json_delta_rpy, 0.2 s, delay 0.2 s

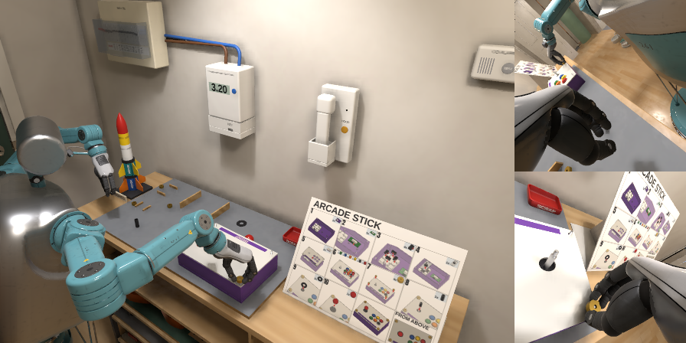R 361 -575 95, -1 0 -100, 63 -77 -1, 13, tips 15 33 124, 23 61 125, 6 61 125. L 387 76 143, 0 0 -100, 18 98 0, 15, tips 15 -32 124, 24 -62 125, 6 -61 125. Base. Camera -238 -1089 842, 71 53 -46, 59 -80 -1

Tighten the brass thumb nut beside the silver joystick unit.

{"right": {"position": {"x": -0.5, "y": 0.0, "z": 0.0}, "rotation": {"roll": -0.4, "pitch": 0.1, "yaw": -13.4}, "grip": 0.00, "thumb": {"thumb_x": -0.6, "thumb_y": -7.8, "thumb_z": 3.2}, "index": {"index_x": 0.9, "index_y": 2.9, "index_z": 0.9}, "middle": {"middle_x": 0.6, "middle_y": 3.3, "middle_z": 1.8}}}
